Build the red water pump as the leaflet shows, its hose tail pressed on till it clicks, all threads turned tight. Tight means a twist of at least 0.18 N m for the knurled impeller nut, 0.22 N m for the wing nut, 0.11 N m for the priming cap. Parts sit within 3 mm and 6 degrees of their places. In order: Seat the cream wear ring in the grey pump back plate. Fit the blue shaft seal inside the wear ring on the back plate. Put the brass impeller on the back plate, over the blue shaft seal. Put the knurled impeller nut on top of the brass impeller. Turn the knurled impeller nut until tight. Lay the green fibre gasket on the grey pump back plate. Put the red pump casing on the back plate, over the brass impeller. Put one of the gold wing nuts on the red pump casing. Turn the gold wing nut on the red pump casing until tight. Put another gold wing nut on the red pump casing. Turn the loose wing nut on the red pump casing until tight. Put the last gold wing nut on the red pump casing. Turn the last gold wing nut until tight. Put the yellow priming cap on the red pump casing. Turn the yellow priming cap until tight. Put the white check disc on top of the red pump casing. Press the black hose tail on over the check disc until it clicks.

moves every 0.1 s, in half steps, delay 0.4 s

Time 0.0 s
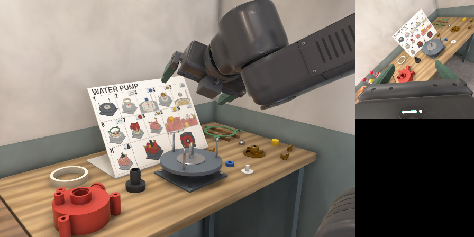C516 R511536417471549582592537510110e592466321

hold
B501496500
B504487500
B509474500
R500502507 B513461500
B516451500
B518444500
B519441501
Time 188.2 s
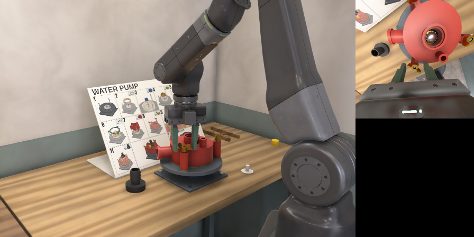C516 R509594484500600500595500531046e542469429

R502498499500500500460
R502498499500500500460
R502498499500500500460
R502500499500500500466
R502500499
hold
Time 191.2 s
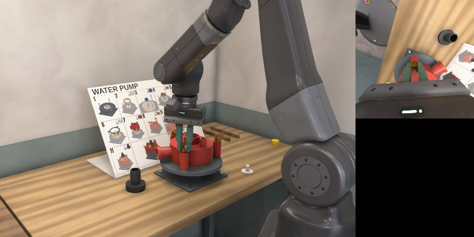C516 R509594484500600500409500543016e542469429

R503500500500618500500
R503500500500618500500
R503500500500592500500
R503500500500546500500
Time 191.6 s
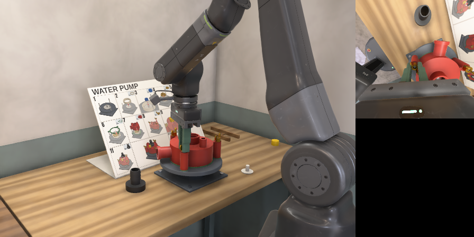C516 R509594484500600500474500597016e542469429

hold
hold
R503500500500498500531
hold
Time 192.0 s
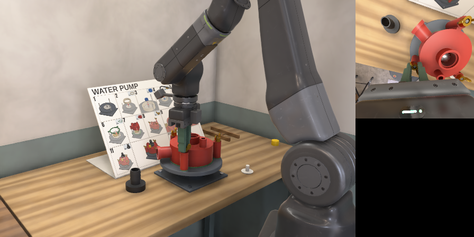C516 R509594484500600500551500586016e542469429

hold
hold
hold
hold
R500498497500492500500
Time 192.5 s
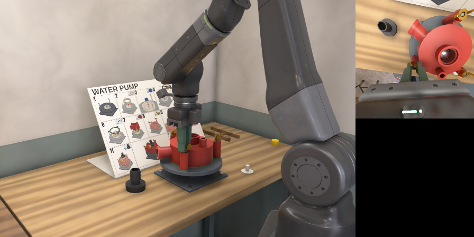C516 R509594484500600500556500583016e542469429

R500498497500454500500
R500498497500412500500
R502500499500390500500
R502500499500386500500
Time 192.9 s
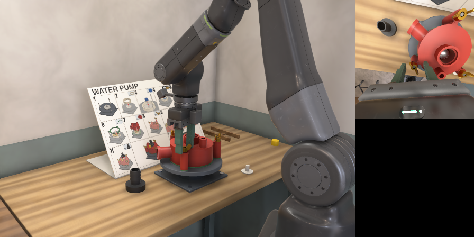C516 R509595484500600500555500584047e542469429

R502498499500388500500
R500498497500388500500
R500498497501386502500
R502500499500386500500
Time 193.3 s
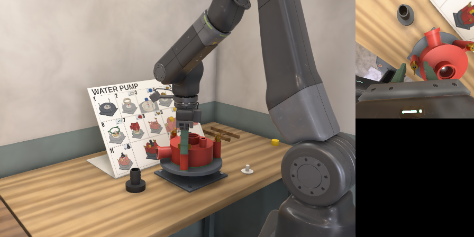C516 R509595484500600500494500600047e542469429

R502500499500388500500
R500500500500388500500
R502498499500386500500
R502498499500386500500
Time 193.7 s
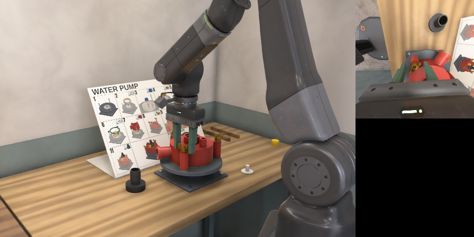C516 R509594484500600500422500562047e542469429

R500498497500386500500
R499500498500386500500
R500500497500388500500
R502498499500388500500
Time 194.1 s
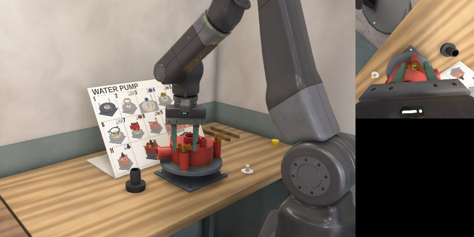C516 R509595484500600500401500484047e542469429

R502498499500386500500
R500498500500386500500
R502500499501388502500
R502500499501388502500
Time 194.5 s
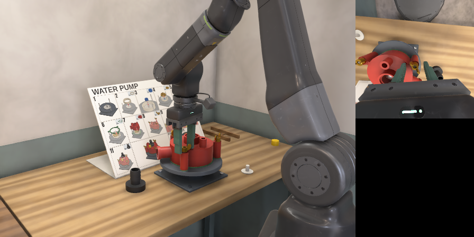C516 R509595484500600500446500416047e542469429

R500498497500386500500
R500498497500386500500
R502500499500386500500
R502500499500388500500
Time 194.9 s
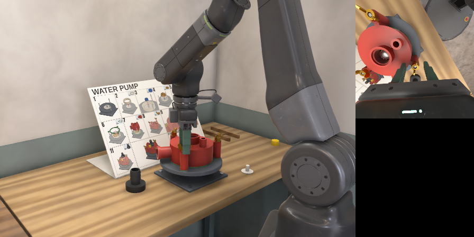C516 R509595484500600500526500403047e542469429

R500498500500388500500
R499498498501386502500
R500498497501386502500
R502500499500394500500
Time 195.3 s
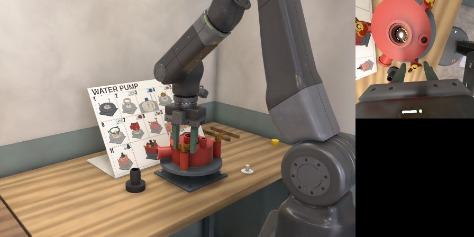C516 R509595484500600500589500455047e542469429

R502500499500434500500
R502500499500476500500
hold
hold
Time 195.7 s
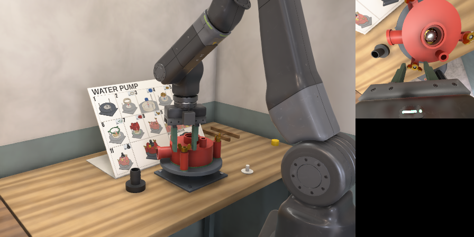C516 R509594484500600500593500536047e542469429

R500498497500500500460
R500498497500500500460
R502498499501500502460
hold
R500498500500500500500
R499500498500500500470
R502500499
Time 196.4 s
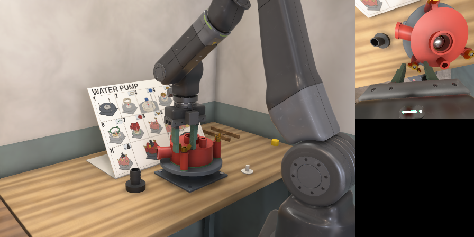C516 R509595484500600500584500554047e542469429

hold
R502500499500508500500
R502500499500546500500
R502500499500588500500
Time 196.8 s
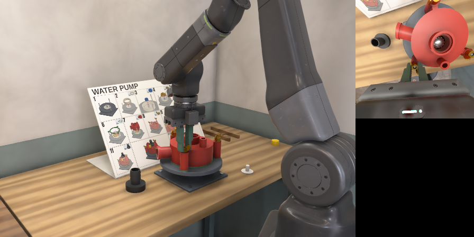C516 R509594484500600500584500554016e542469429

R502500499500610500500
R502500499500614500500
R502500499500614500500
R502500499500612500500
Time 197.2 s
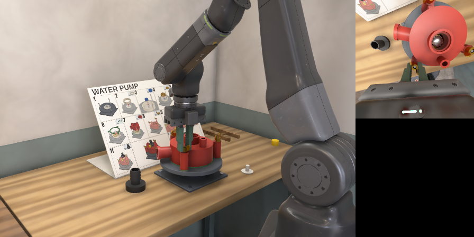C516 R509594484500600500591500542015e542469429

R502500499500612500500
R502500499500614500500
R500500500498614501500
R500500500498614501500
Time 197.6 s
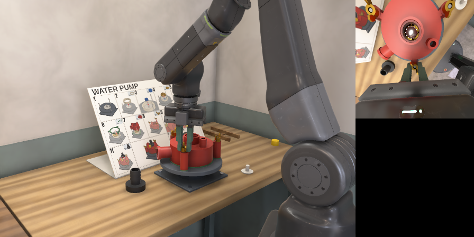C516 R509595484500600500592500462015e542469429

R500500500500614500500
R500500500500614500500
R500500500500614500500
R500500500500612500500
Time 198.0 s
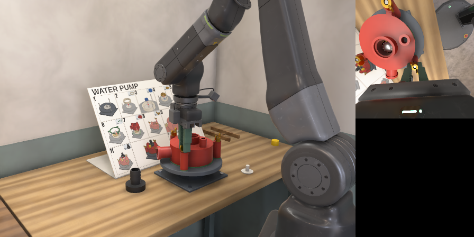C516 R509595484500600500534500406015e542469429

R500500500500612500500
R501500502500614500500
R501500502500614500500
R501500502500614500500
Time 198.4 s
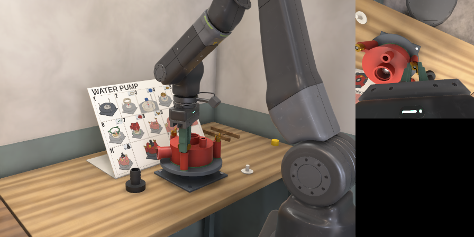C516 R509595484500600500452500412015e542469429

R501500502500614500500
R501500502500614500500
R501500502500614500500
R501500502500614500500
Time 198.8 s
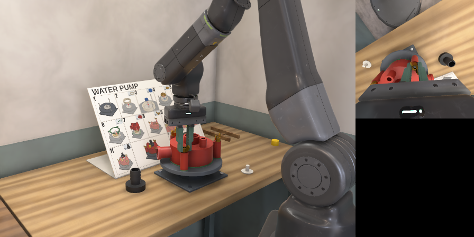C516 R509595484500600500403500476015e542469429

R501500502500612500500
R503500500500612500500
R503500500500614500500
R503500500500614500500
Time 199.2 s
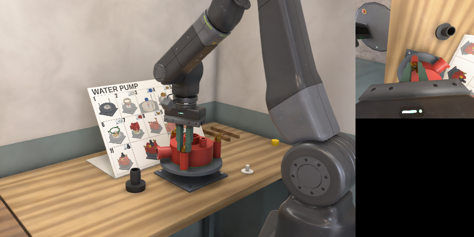C516 R509595484500600500418500557015e542469429

R503500500500614500500
R503500500500606500500
R503500500500568500500
hold
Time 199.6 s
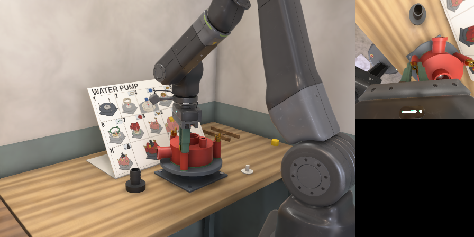C516 R509595484500600500487500599015e542469429

hold
hold
R503500500500500500531
hold
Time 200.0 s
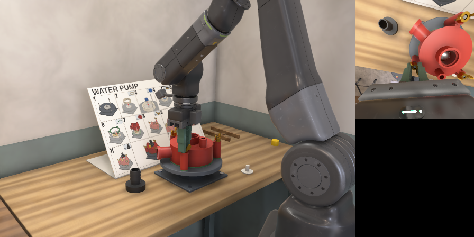C516 R509595484500600500554500584015e542469429

hold
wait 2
R500498497
R500498497500474500500
R500498497500430500500
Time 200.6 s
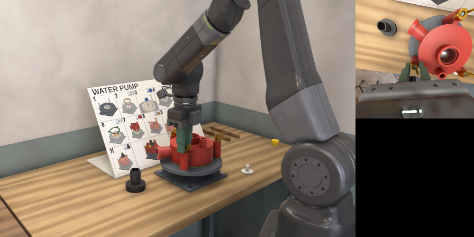C516 R509595484500600500556500583034e542469429

R502500499500398500500
R502500499500386500500
R502498499500386500500
R500498497500386500500
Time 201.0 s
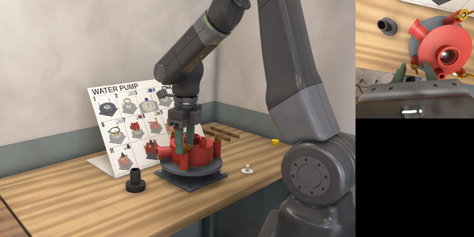C516 R509595484500600500550500587046e542469429

R500498497500386500500
R502500499500386500500
R500500500500386500500
R500500500500386500500
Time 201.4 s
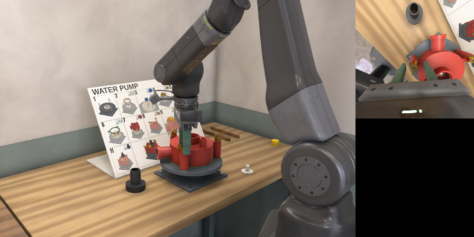C516 R509595484500600500473500596046e542469429

R500498497500386500500
R502498499500386500500
R502498499500386500500
R502500499500386500500
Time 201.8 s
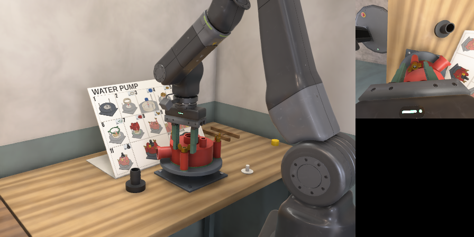C516 R509595484500600500410500544046e542469429

R500500497500386500500
R500498497500386500500
R502498499500386500500
R502498499500386500500
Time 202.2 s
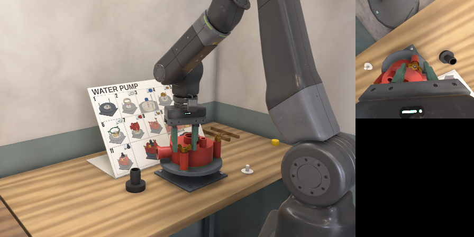C516 R509595484500600500407500462046e542469429

R502500499500386500500
R499500498500386500500
R499500498500388500500
R502498499501388502500
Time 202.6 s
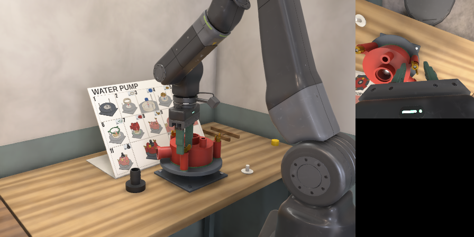C516 R509595484500600500467500406046e542469429

R502498499501386502500
R502498499500386500500
R500500497500386500500
R502500499500386500500
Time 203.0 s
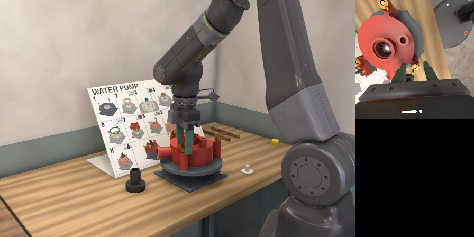C516 R509595484500600500548500412046e541469429

R502498499500386500500
R502498499500386500500
R500498497501410502500
R500498497501456502500
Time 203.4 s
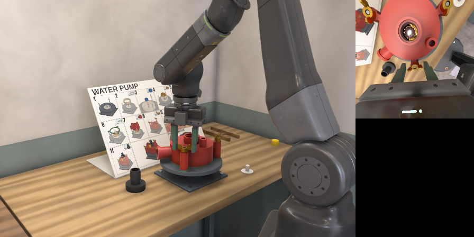C516 R509595484500600500597500477046e542469429

hold
R500500500
R500500500500500500500
hold
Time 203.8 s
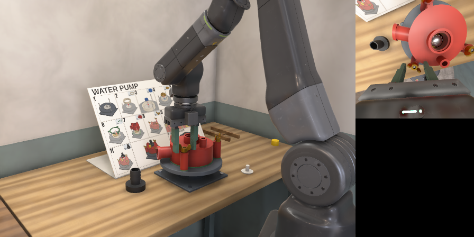C516 R509595484500600500585500552046e542469429

hold
R502498499500500500460
R502498499500500500460
R502498499500500500460
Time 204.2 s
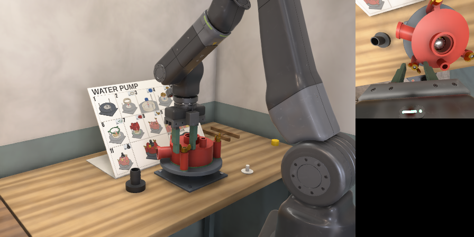C516 R509595484500600500582500557046e542469429

R500500497
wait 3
R502498499500500500468
hold
hold
R502498499500526500500
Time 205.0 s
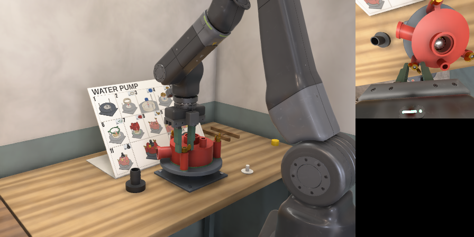C516 R509595484500600500582500557021e542469429

R502498499500570500500
R502498499500602500500
R502498499500612500500
R502498499500614500500
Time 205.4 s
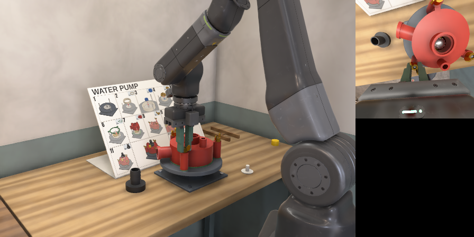C516 R509595484500600500583500555016e542469429

R502498499500614500500
R502498499500614500500
R502498499500614500500
R500498500500614500500
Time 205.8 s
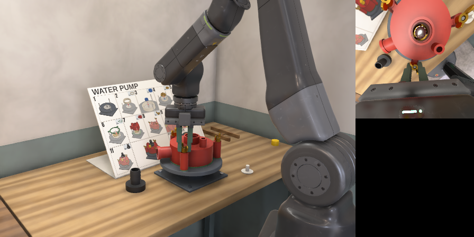C516 R509595484500600500599500485016e542469429

R500498500500614500500
R500498500500616500500
R500498500500616500500
R500498500500614500500
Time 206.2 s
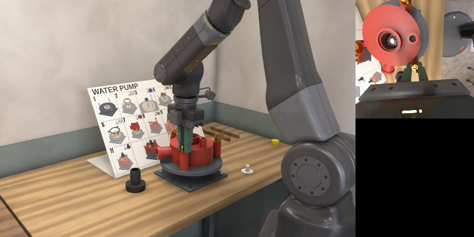C516 R509595484500600500555500416016e542469429

R500498500500614500500
R500498500500614500500
R500498500500614500500
R501498502500614500500
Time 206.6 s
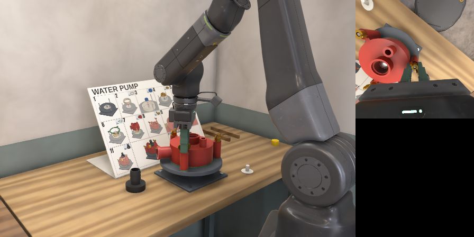C516 R509595484500600500473500404016e542469429

R501498502500614500500
R501498502500614500500
R501498502500614500500
R501498502500614500500
